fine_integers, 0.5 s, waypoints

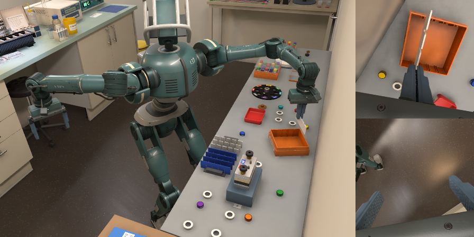R 57 -589 192, 0 0 -100, 0 -100 0, 110. L 553 297 143, -1 0 -100, -59 -81 0, 1. Base. Camera 1226 -757 915, -70 46 -55, 57 82 -5
5728,-58948,19185,31411,1,4,11000,55334,29700,14259,29830,-9735,-64,86,0,0,0

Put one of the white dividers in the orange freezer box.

5728,-58951,19183,31411,1,2,11000,55222,29951,9069,29792,-9852,-60,0,-4,14,1
